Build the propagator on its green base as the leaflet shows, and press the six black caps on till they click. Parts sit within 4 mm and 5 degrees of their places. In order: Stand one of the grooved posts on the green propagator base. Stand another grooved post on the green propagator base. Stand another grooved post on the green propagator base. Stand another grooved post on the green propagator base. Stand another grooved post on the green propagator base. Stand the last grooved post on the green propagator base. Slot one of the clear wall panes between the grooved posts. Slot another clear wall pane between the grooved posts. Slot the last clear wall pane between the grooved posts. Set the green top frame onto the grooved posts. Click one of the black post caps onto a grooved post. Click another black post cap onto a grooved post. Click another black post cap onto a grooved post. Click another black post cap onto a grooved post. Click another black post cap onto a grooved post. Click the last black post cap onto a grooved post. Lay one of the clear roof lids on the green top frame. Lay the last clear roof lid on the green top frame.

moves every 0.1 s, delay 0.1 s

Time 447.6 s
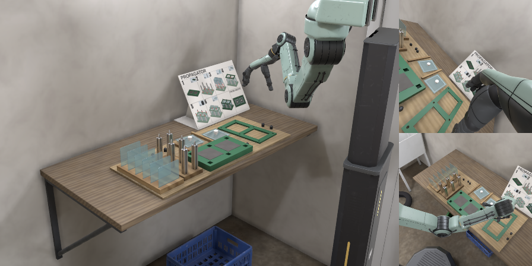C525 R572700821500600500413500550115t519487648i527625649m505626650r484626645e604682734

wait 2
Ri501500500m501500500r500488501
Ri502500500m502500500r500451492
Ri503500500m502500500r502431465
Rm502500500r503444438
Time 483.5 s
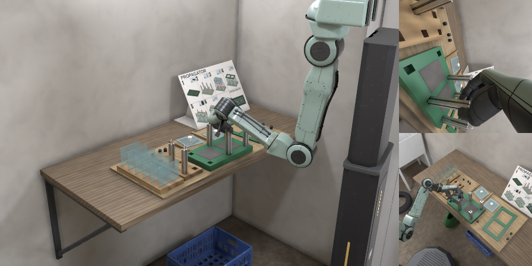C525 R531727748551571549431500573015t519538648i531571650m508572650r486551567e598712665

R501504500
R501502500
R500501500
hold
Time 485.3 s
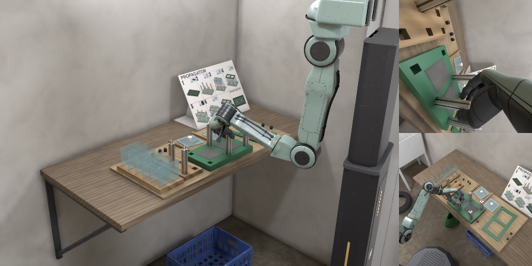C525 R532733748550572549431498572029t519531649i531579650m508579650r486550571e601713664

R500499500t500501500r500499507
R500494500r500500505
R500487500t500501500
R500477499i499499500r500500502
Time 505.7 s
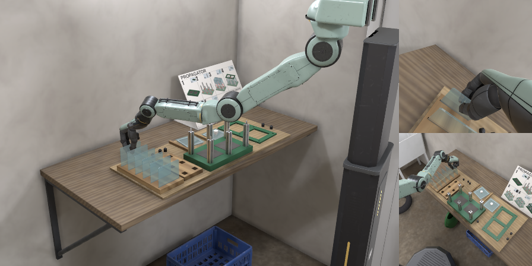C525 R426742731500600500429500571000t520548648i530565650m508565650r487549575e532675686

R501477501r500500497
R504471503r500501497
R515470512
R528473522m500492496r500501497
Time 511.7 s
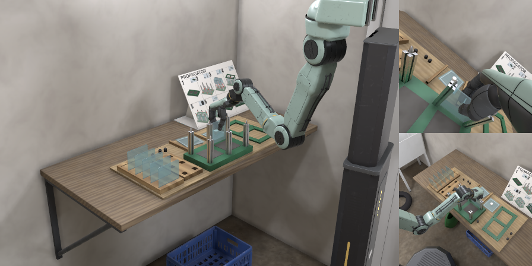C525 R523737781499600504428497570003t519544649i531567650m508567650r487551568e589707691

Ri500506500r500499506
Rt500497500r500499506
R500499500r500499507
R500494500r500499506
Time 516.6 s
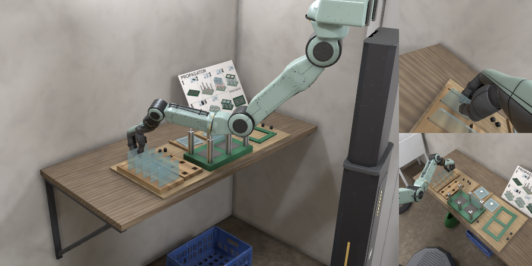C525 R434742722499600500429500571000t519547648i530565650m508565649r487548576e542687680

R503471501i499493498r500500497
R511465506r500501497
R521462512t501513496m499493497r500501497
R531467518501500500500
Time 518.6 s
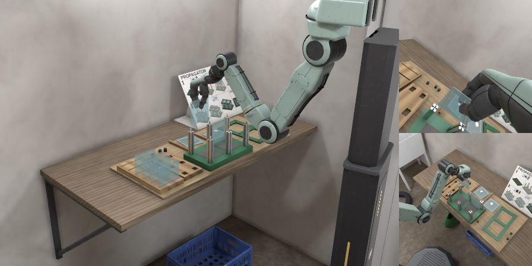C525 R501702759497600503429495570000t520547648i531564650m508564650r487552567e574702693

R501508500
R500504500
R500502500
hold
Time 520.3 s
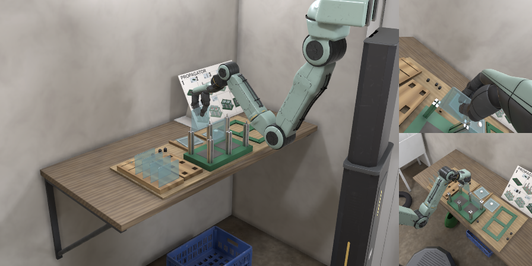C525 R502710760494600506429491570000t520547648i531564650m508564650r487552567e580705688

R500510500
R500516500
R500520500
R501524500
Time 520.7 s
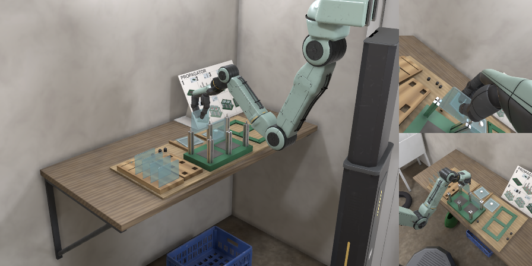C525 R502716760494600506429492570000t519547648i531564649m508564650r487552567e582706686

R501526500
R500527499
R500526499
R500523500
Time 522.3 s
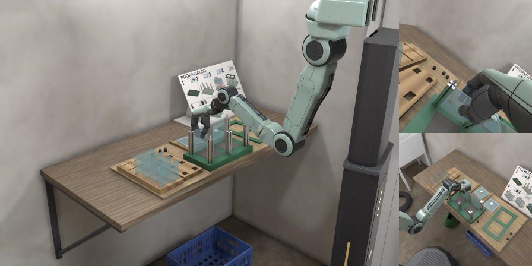C525 R502737760494600506429491570011t519541648i531570649m508571650r487551569e588709680

R500499500r500499507
R500493500i499501500r500500505
R500486500r500500503
R500478500
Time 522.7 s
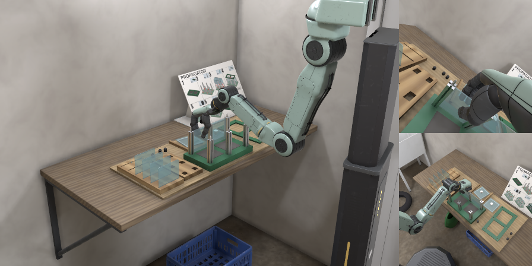C525 R502735760494600506429491570014t519539648i531572649m508573650r487549578e587709681

R498471499i500500501
R491465494
R482465486499500499500
R470479476498500498500
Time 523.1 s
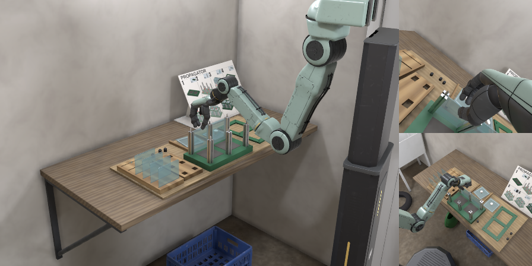C525 R500723759494600506429491570015t519539648i531573650m508573650r487549579e584708684

R461494470
R457503467499500499500r500500501
R458506467499500499500
R459506467499500499500
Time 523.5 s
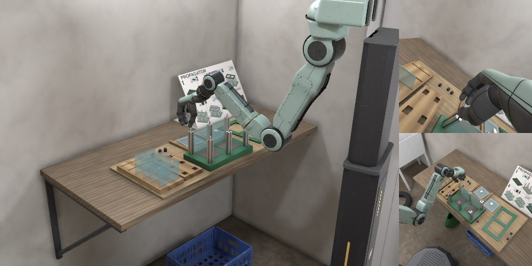C525 R482719744496600504429494570015t519539648i531573650m508573650r487549580e572704683

R458507467498500499500
R458507467
R458507467499500500500
R458507467499500500500
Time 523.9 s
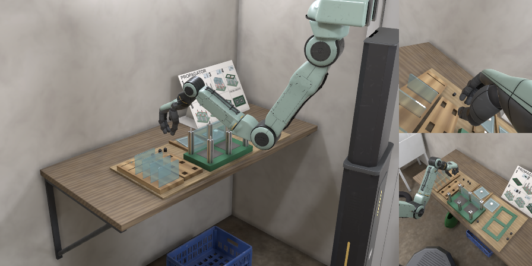C525 R466722732498600502429497570015t519539648i531573650m508573650r487549580e563701680

R459508468499500499500
R463512471
R469517475499500500500
R481525485
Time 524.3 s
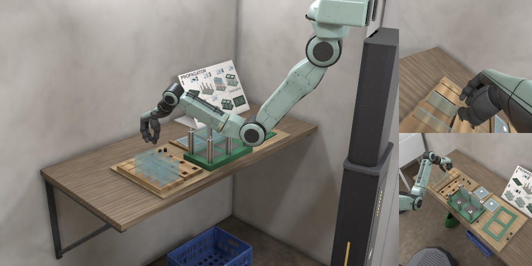C525 R447727716500600501429499571015t519539648i531573650m508573650r487549580e550694676

R492530494
R499528499
R502522501
R502516501
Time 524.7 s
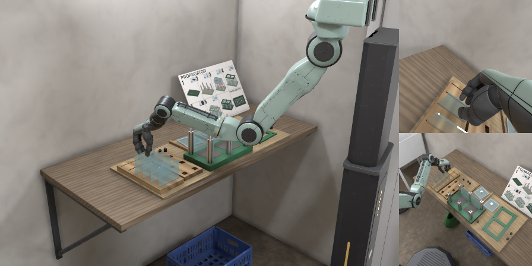C525 R443738713500600500429500571015t519539648i531573650m508573650r487549580e550695675

R501511501
R500506500
hold
hold
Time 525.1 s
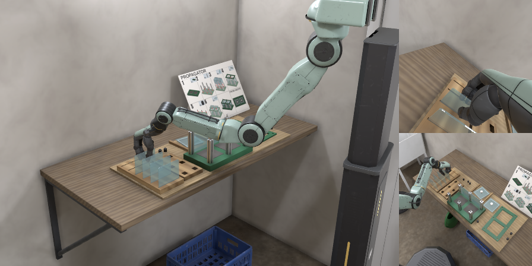C525 R443743713500600500429500571015t519539648i531573650m508573650r487549580e551695674

hold
R501501500t500502501i500495500m500497500
R501501500499501500500t500503501i500494500m500495500
R500501500t500504500i500493499m500495500
Rt500506500i500493500m500495500
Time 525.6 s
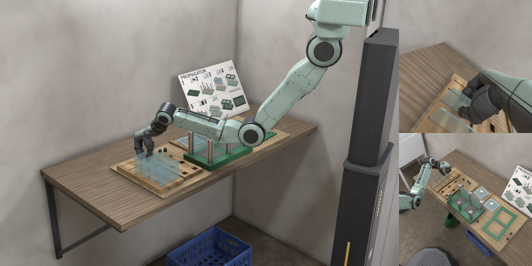C525 R443743713500600499430500571008t519541649i531568650m508570650r487549580e551695675

Rt500505500i500495500m500495500
Rt500505500m500495500
Rt500504498i499496498m500499499r500500499
Rt501509497i498494498m499498498r500500497
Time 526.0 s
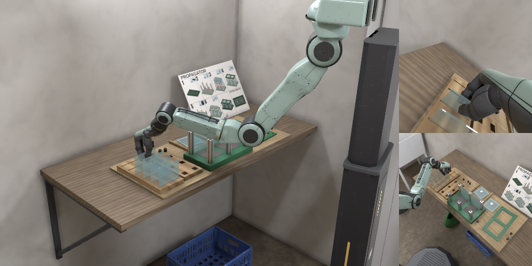C525 R443743713500600499430500571000t519545649i531564651m508565650r487549580e551695675

R500499500t502515495i498492497m499495497r500500496
R500494500t502515494i498491496r500500496
R501487500t502515494i498490496m500494497r500500497
R501478500t501515495r500500497
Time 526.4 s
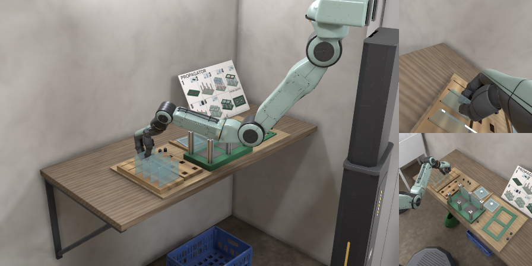C525 R443740713500600500430500571000t520546648i531563650m508564649r487549575e551695675

R502471501r500500497
R507463504r500501497
R514459507t502515495r500501497
R525461512501500500500
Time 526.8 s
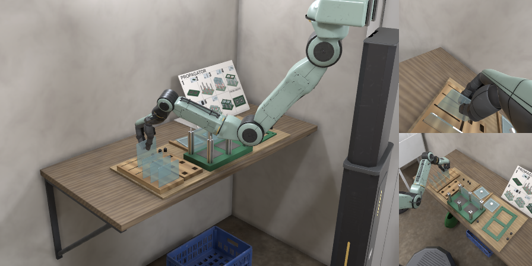C525 R447725715499600500430500571000t519546648i531562650m509564649r487550571e551695676

R535467516r500501497
R542476519
R545482521
R546488521r500501499
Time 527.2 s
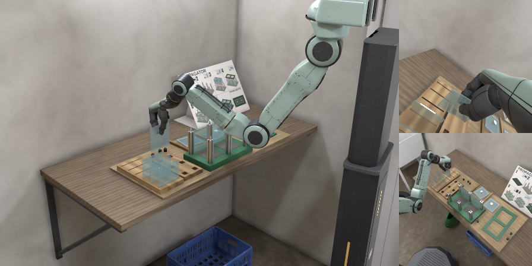C525 R464713722498600501430498571000t519546648i531562650m509564649r487551568e559699678

R547491522500500499500
R548492522
R548492522500500500500
R548493522
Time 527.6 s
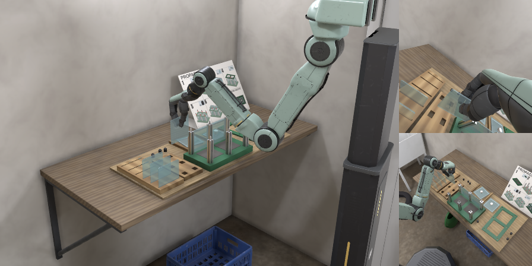C525 R485709732498600501430497571000t519546648i531562650m509564649r487551567e571704680

R548493522501500499500
R547492522
R547492522500500500500
R548492523500500500500
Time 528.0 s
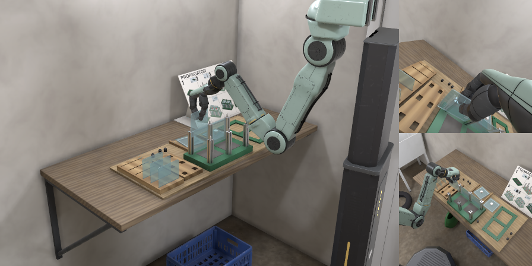C525 R503706740497600502430497571000t519546648i531562650m509564649r487551567e579707681

R548492523
R547492522
R547493521501500500500
R543493520
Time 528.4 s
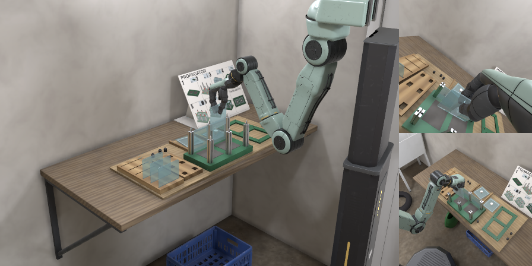C525 R526702751496600503429495571000t519546648i531562650m509564649r487551567e589708684

R539494518
R534497516
R528502513
R519509508
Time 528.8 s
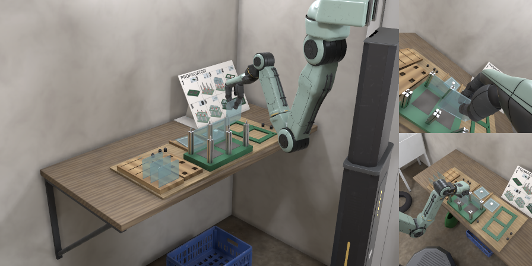C525 R542701758496600503429495571000t519546648i531562650m509564649r487551567e594709687

R511513504
R505511502
R501507501
R500504500
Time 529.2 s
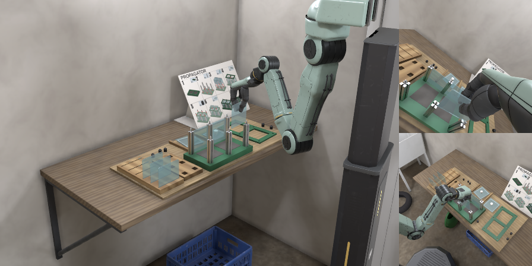C525 R545706759496600503429495571000t519546648i531562650m509564649r487551567e597710684

R500502500
hold
hold
hold
R499500500500502500500
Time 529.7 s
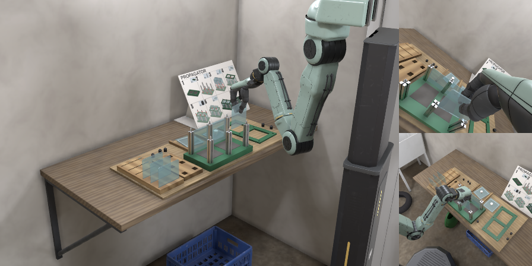C525 R545706759497600503429495571000t519546648i531562650m509564649r487551567e597710683

R498501501500504500500
R498501501500505500500
R499501500500505500500
R499503500500503500500
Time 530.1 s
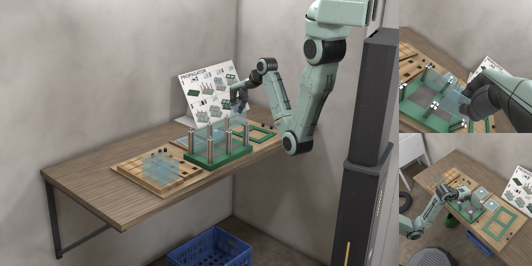C525 R544707760497600503435495575000t519546648i531562650m509564649r487551567e596710682

R500505500
R500506500
R500507500
R500506500
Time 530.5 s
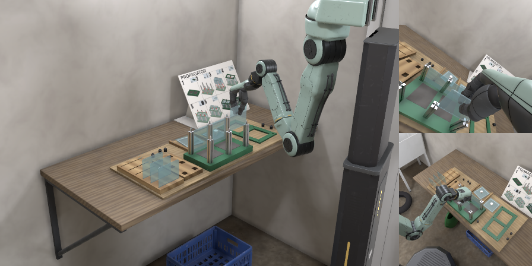C525 R544709760497600503435496576000t519546648i531562650m509564649r487551567e597710681

R500504500
Rt503516495m499494498
hold
hold
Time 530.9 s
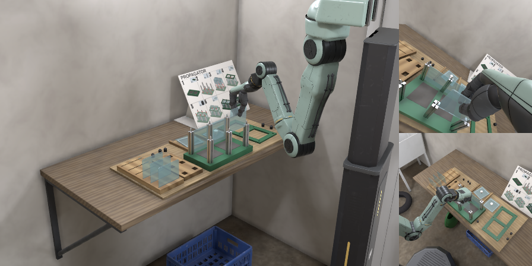C525 R544710760497600503435496576000t519547649i531562650m508565650r487551567e598711680

R500505500
R500510500
R500516499
R500520500
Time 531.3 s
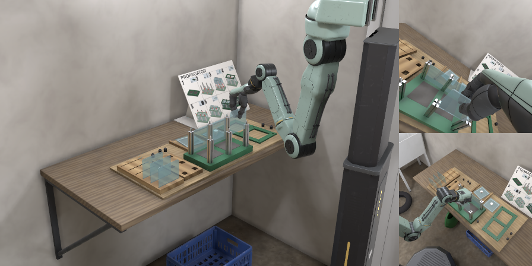C525 R544715760497600503435496576000t519547649i531563650m508565650r487551567e599711677

R500524500
R500526500
R500527499
R500526499
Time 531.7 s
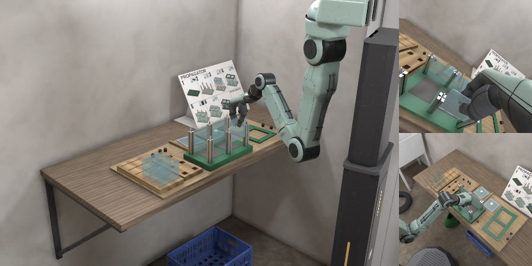C525 R544726760497600503435496576000t519547649i531563650m508565650r487551567e602712671

R500523500
R500519500
R500515500
R500511500t502511496i498493497m500495497
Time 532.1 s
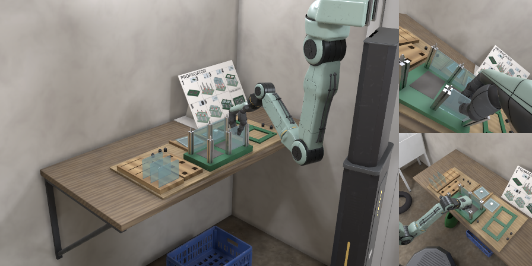C525 R544735760497600503435496576000t519547649i531563650m508565650r487551567e604713667

R500506500t501504499i499498499m500498499
Rt500499500i500501500m500501500
R500502499
Rt500499500i500501500m500501500
